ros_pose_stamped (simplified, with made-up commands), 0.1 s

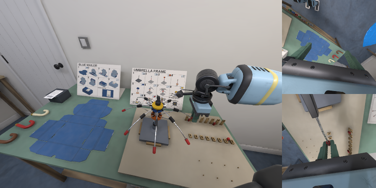R 431 -342 986, -4 -9 -100, 93 -37 -1, 11. L 371 465 1293, 0 0 -100, 0 100 0, 110. Base. Head -12 36. Camera 185 -20 1358, 79 -17 -59, -21 -98 0
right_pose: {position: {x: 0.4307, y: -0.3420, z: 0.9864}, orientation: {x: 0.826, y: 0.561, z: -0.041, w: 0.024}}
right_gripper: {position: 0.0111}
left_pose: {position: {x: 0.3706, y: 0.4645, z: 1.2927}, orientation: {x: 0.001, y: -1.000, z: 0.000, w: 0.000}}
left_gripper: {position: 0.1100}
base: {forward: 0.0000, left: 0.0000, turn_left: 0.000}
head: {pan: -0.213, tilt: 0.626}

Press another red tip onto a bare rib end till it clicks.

right_pose: {position: {x: 0.4325, y: -0.3370, z: 0.9890}, orientation: {x: 0.826, y: 0.562, z: -0.036, w: 0.022}}
right_gripper: {position: 0.0055}
left_pose: {position: {x: 0.3712, y: 0.4663, z: 1.2922}, orientation: {x: 0.001, y: -1.000, z: 0.001, w: 0.000}}
base: {forward: 0.0001, left: 0.0001, turn_left: 0.000}
